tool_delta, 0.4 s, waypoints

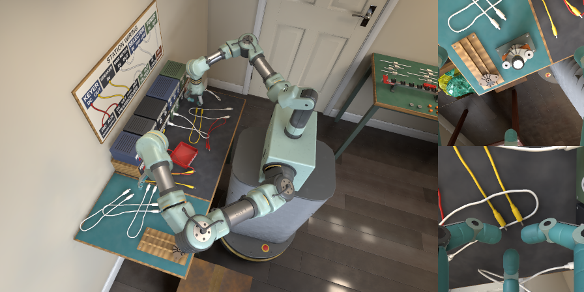R -70 1093 1038, 0 100 0, -49 1 87, 24, tips 0 -20 132, 18 10 132, -17 10 133. L -162 880 427, 0 100 0, 23 0 97, 142, tips 0 82 147, 71 -41 147, -71 -41 147. Base. Camera 1190, 4 83 56, 100 -5 0

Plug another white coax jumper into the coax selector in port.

R499501535499499504501t500500500i500500500m500500500 L500500500 B500500500
